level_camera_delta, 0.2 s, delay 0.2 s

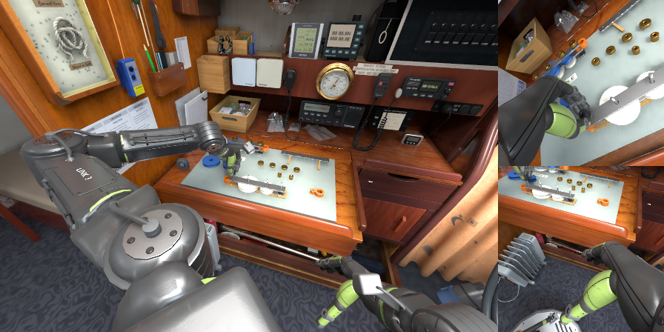R 155 466 165, -51 86 5, 29 12 95, 96, tips 15 -12 123, 21 106 124, 4 106 125, -13 107 122, -28 104 102. L -56 458 547, 0 100 0, -30 0 -95, 10, tips 15 -34 124, 24 -59 125, 6 -59 125, -10 -43 55, -22 -42 51. Base. Head 59 38. Camera 530, 0 62 78, 100 0 0

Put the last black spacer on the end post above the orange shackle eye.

R500500500500500500500 L500509500500500500490t500489497i498505498m500508496r500500500l500500500 B500500500
